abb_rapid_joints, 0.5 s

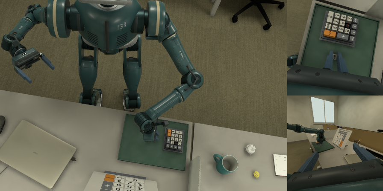R joints -44 27 57 141 -54 60 -72, 284 -285 1016, 68 73 -7, 72 -65 25, 110. L joints 64 35 -78 91 -129 104 133, 495 245 784, 7 40 -91, 99 -16 0, 14. Torso joints 335. Base. Camera 889 55 2117, -42 9 -90, 2 100 9
T_ROB_R: MoveAbsJ [-44.3,27.3,57.1,141.4,-53.7,59.7,-71.9], vmax, fine, tool0;
T_ROB_R: g_MoveTo 110.0;
T_ROB_L: MoveAbsJ [63.7,35.2,-77.6,90.8,-128.8,103.8,132.7], vmax, fine, tool0;
T_ROB_L: g_MoveTo 13.6;
Set_torso [335.2];
Set_base [0.0,0.0,0.0];

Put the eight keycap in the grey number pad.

T_ROB_L: MoveAbsJ [67.6,41.3,-77.8,98.8,-127.9,101.2,117.1], vmax, fine, tool0;
T_ROB_L: g_MoveTo 9.6;
Set_base [-0.1,0.2,0.0];
